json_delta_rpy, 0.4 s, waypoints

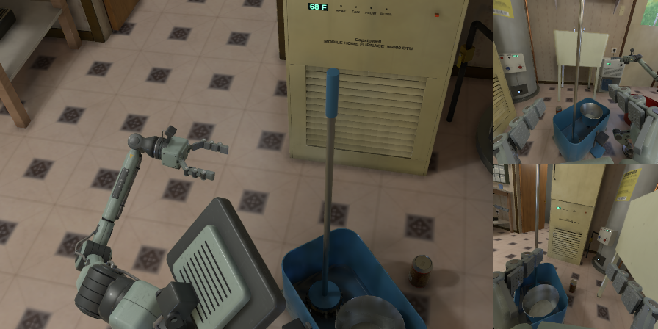R 371 -482 682, 89 44 -7, 44 -90 -2, 116. L 572 223 694, 22 -97 -10, -93 -24 27, 116. Camera -236 -427 1898, 53 37 -76, 49 -87 -9

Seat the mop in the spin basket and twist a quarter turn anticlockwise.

{"right": {"position": {"x": 0.0, "y": 0.0, "z": 0.1}}, "left": {"position": {"x": -5.1, "y": -146.4, "z": -50.3}, "rotation": {"roll": 19.5, "pitch": -2.8, "yaw": 11.0}}}
